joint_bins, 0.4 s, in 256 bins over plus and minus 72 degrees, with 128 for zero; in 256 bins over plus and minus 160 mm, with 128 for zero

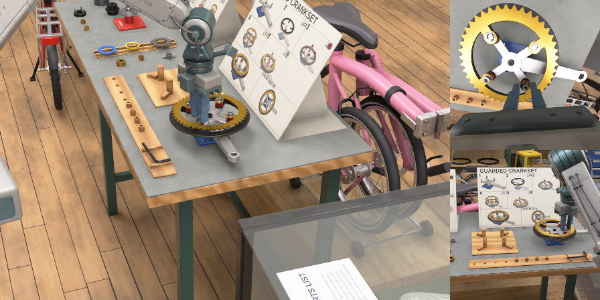R joints -20 46 -46 89 35 61 135, 618 -95 90, 0 -1 -100, 17 -99 1, 22. Torso joints 519. Base. Camera -70 -1473 985, 40 74 -54, 88 -47 1

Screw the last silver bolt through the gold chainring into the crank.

141 121 149 128 111 122 49 50 128 128 128 128
